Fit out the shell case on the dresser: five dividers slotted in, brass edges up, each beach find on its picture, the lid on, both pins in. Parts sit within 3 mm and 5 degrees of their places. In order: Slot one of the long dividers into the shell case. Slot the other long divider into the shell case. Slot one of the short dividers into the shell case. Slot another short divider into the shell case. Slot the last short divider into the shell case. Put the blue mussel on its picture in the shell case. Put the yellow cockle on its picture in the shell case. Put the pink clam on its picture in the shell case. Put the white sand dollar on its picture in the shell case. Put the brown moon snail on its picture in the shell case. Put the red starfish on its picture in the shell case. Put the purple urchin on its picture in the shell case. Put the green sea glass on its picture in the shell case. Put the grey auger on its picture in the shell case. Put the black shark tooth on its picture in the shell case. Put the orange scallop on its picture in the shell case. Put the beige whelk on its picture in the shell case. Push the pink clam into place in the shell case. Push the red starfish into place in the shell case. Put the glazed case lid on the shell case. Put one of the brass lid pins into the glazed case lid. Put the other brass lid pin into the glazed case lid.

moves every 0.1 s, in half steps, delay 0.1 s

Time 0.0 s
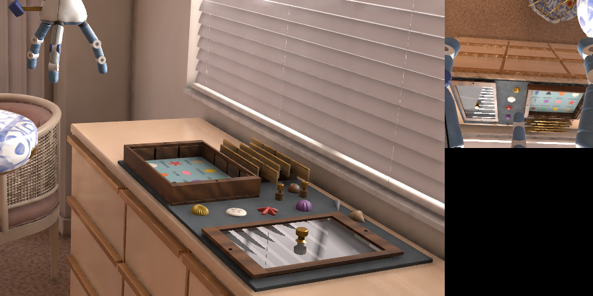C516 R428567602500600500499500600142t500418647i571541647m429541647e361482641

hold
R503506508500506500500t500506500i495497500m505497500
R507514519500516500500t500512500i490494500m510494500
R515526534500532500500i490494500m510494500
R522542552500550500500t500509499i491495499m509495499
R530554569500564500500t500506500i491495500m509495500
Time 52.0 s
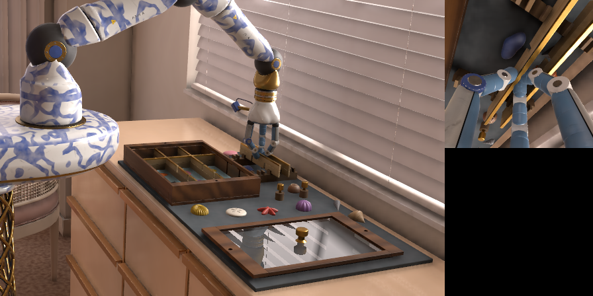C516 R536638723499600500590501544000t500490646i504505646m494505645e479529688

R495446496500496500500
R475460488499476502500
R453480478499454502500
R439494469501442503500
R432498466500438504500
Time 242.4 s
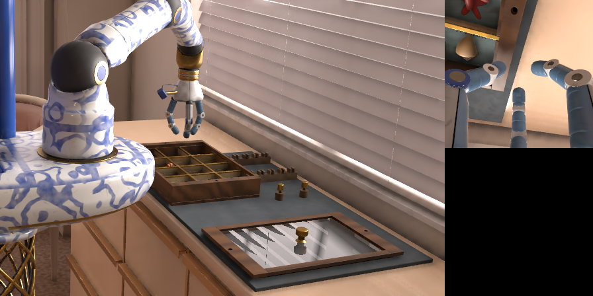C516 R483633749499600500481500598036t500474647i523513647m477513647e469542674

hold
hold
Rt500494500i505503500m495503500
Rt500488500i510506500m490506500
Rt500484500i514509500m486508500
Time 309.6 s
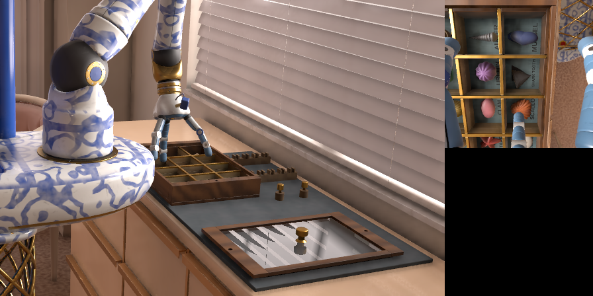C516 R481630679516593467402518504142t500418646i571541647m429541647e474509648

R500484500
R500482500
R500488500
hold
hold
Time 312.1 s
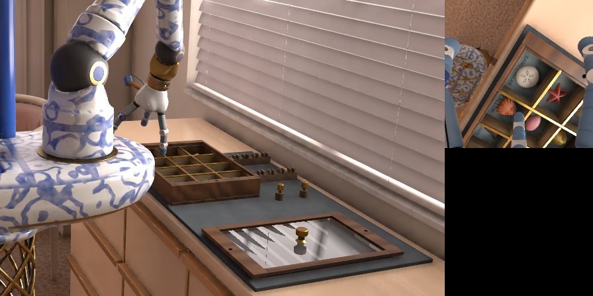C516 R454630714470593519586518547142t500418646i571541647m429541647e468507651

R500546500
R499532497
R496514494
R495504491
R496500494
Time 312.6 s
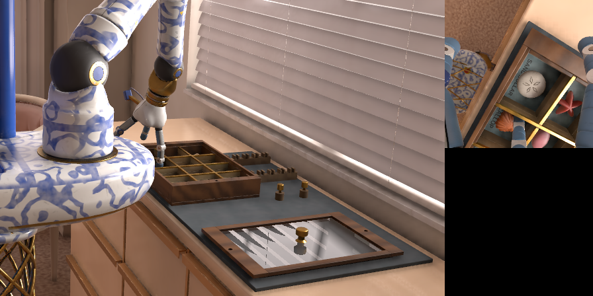C516 R453638713469593520587519546142t500418646i571541647m429541647e472513655

R497498496
R500490500
R501480503
R501466503
R500454500
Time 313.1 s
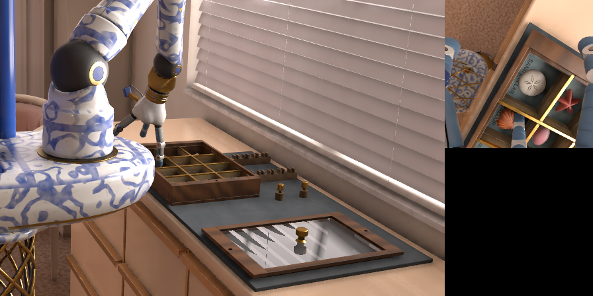C516 R453635713469593520587519546142t500418646i571541647m429541647e472512654

R499456497
R499468497
R500482500
hold
hold
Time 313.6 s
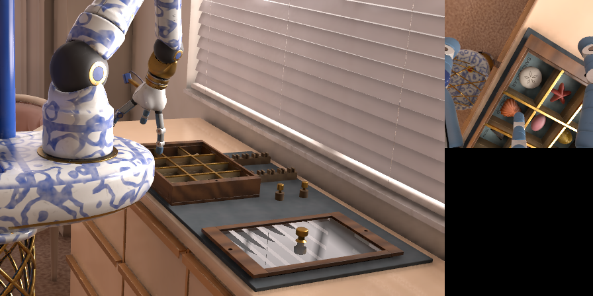C516 R453627713469593520587519546142t500418646i571541647m429541647e468506649

hold
R511500496498514499500
R526500492495528497500
R543500485492548494500
R553500481490566493500
R563498479490576493500
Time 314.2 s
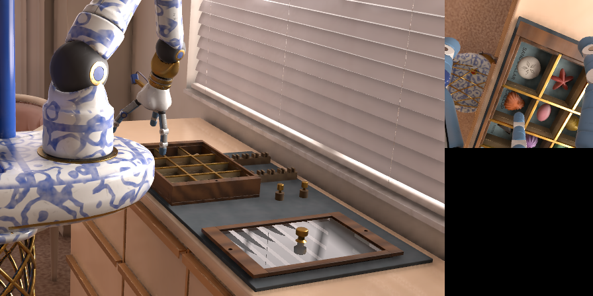C516 R458627711476594522595518526142t500418646i571541647m429541647e466504648

R568498477493580492500
R568498477499582493500
R568498477503582493500
R569500475505582494500
R568502477509582495500
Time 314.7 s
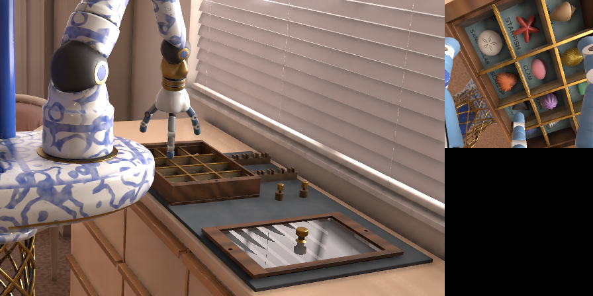C516 R477627706499596528587514453142t500418646i571541647m429541647e458500647

R563504479512574497500
R551512482512560497500
R529532489506536496500
R509552495
R500550500
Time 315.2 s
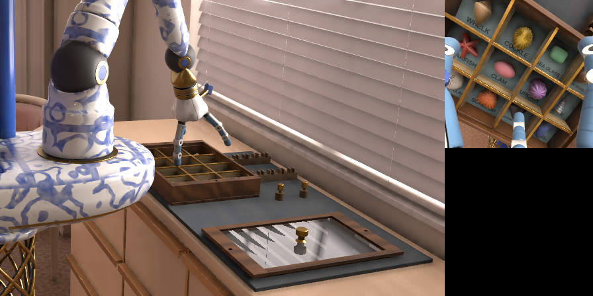C516 R492631701519593530546519413142t500418646i571541647m429541647e458501649

R498534499
R495516496
R492504494
R492500494
R494500495
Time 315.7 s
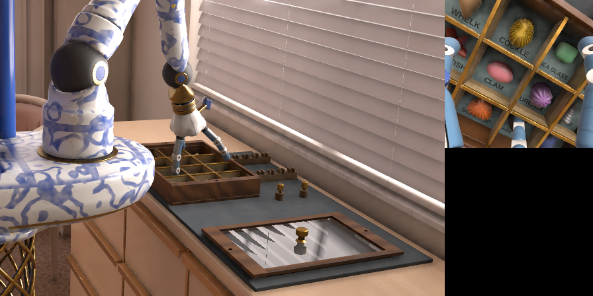C516 R491639700519593530546518413142t500418646i571541647m429541647e465506651

R495500496
R499498497
R502490501
R502480501
R500466500
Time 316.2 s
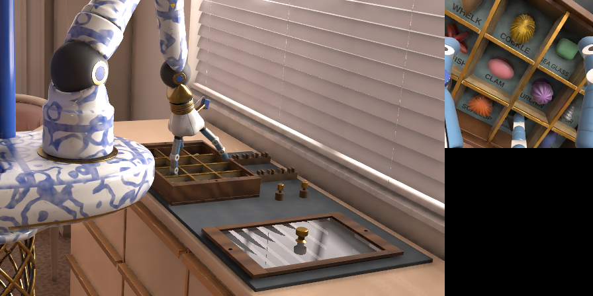C516 R491638699519593530546518413142t500418646i571541647m429541647e465505650

R500454500
R498456499
R498468499500500500500
R500482500
hold
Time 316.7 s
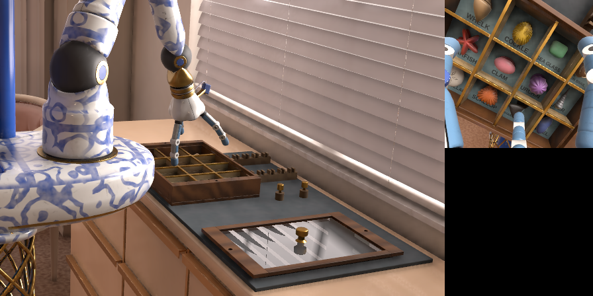C516 R490628699519593530546519413142t500418646i571541647m429541647e455499647

hold
hold
R488500501500490500500
R471500504499476502500
R453500507499458502500
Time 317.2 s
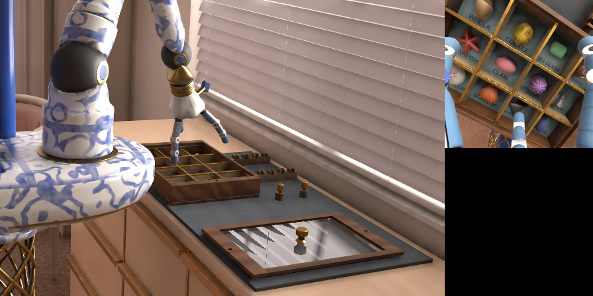C516 R489627700518593531549519415142t500418646i571541647m429541647e455499646

R438502509499444502500
R438506509502444501500
R447512509504452502500
R469532505502472501500
R488550501502490501500
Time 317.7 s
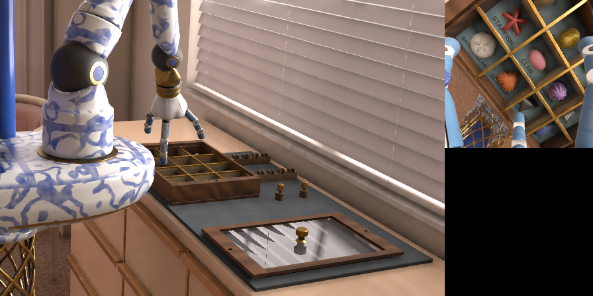C516 R474629702503593536581519444142t500418646i571541647m429541647e464499641

R497548501
R503532499
R506516501
R510504502
R514500502
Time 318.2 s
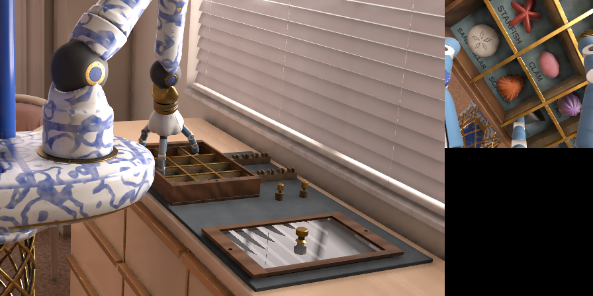C516 R474639702501593537583519448142t500418646i571541647m429541647e475507645

R514500502
R514500502
R513500501
R508500502
R504498502
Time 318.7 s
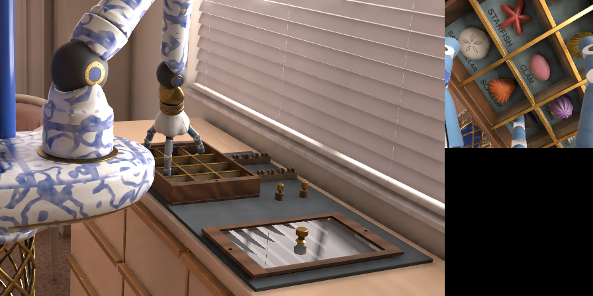C516 R477639703501593537583520448142t500418646i571541647m429541647e476507645

R500490500
R498480499
R498466499
R500454500
R502456501
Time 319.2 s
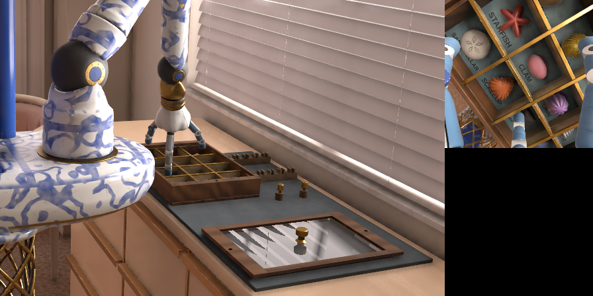C516 R478635703501593537583520448142t500418646i571541647m429541647e473504643

R502466501
R502482501
hold
hold
hold
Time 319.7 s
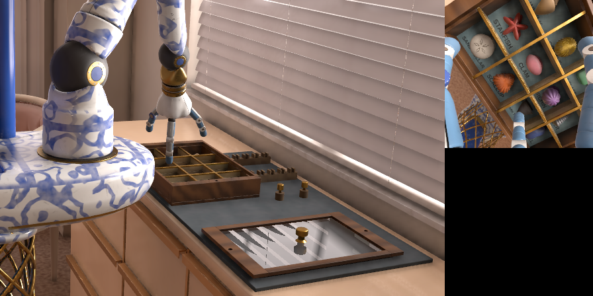C516 R478627703501593537583520448142t500418646i571541647m429541647e467499640

R500500482
R499502464
R500510458
R500524462
R498538477
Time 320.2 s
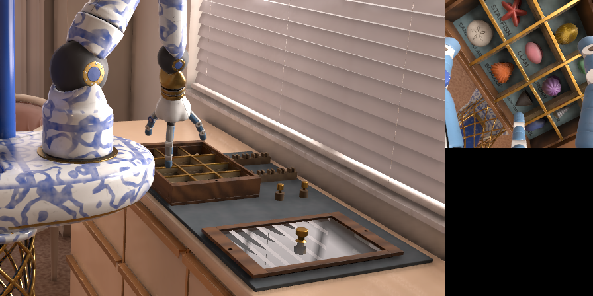C516 R478629696502593537583519448142t500418646i571541647m429541647e470498636

R500544491
R499538497
R500528500
R500514504
R500504509
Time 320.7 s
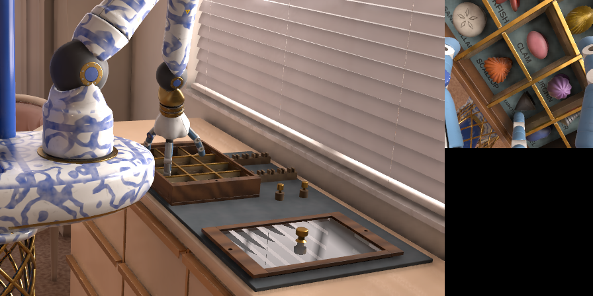C516 R478639694501593537583520448142t500418646i571541647m429541647e481506638

hold
R501498503
R501490498
R501480498
R500464500
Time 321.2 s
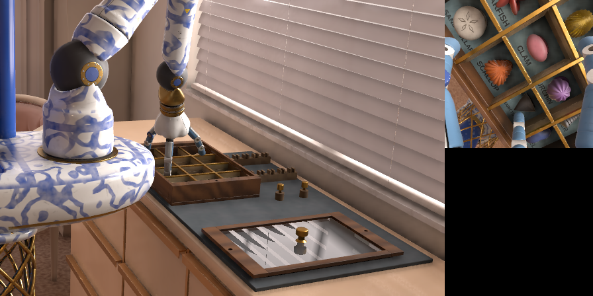C516 R478637695501593537583519448142t500418646i571541647m429541647e480506639

R500454500
R499458502
R501468503
R502482501
hold
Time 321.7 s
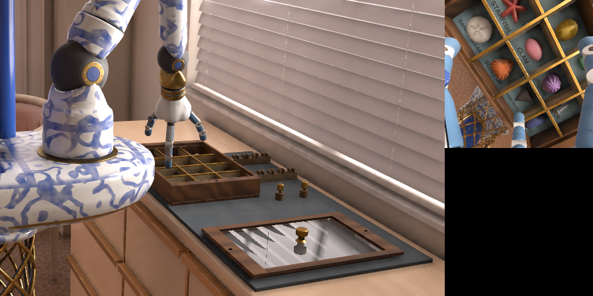C516 R478627695501593537583519448142t500418646i571541647m429541647e471498635

hold
hold
R494500493496486498500
R489500482493470497500
R481498469491452496500
R475498460488434497500
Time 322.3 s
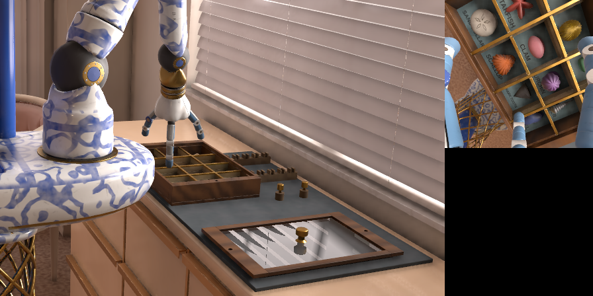C516 R477627693499594535589517457142t500418646i571541647m429541647e469497634

R470500455487424499500
R469500452491420500500e524502478
R471500453495420502500e532504473
R471500453497418505500e533508476
R469500452500418509500
